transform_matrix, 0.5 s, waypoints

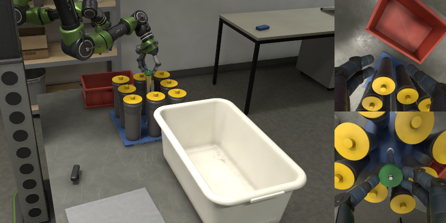R 489 -63 305, -1 0 -100, -57 82 0, 36, tips 0 -27 145, 12 27 147, -12 25 146. L 329 181 333, 0 1 -100, 91 41 0, 53, tips 0 36 145, 12 -35 146, -12 -34 146. Base. Camera -24 -1627 1038, 32 80 -50, 94 -35 4
right matrix: -0.822 -0.570 -0.008 0.489 -0.570 0.822 -0.004 -0.063 0.009 0.001 -1.000 0.305; gripper: 0.036; thumb: 0.000 -0.027 0.145; index: 0.012 0.027 0.147; middle: -0.012 0.025 0.146
left matrix: -0.410 0.912 0.000 0.329 0.912 0.410 0.008 0.181 0.008 0.003 -1.000 0.333; gripper: 0.053; thumb: 0.000 0.036 0.145; index: 0.012 -0.035 0.146; middle: -0.012 -0.034 0.146
base: 0.000 0.000 0.000

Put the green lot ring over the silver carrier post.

right matrix: -0.827 -0.563 -0.001 0.488 -0.563 0.827 0.003 -0.063 0.000 0.003 -1.000 0.299; gripper: 0.034; thumb: 0.000 -0.026 0.145; middle: -0.012 0.024 0.147
left matrix: -0.410 0.912 0.001 0.329 0.912 0.410 0.008 0.181 0.007 0.004 -1.000 0.332; gripper: 0.054; index: 0.012 -0.036 0.146; middle: -0.012 -0.035 0.147
